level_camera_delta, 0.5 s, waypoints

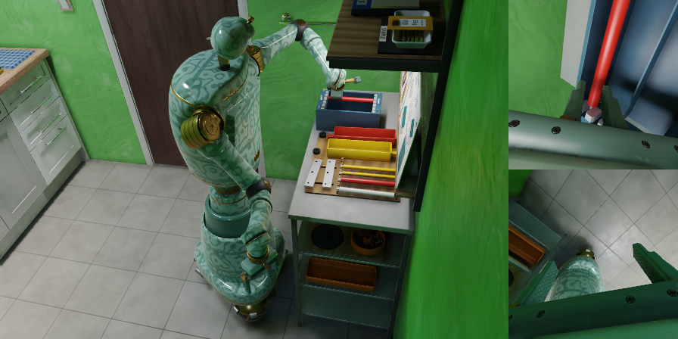R -97 1258 899, 0 100 0, -76 0 -65, 110. L 281 1120 1785, 18 77 62, -21 64 -74, 24. Base. Camera 1255, -6 65 76, 100 10 0

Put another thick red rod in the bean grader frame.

R500500500 L492463338473499507500 B500500500
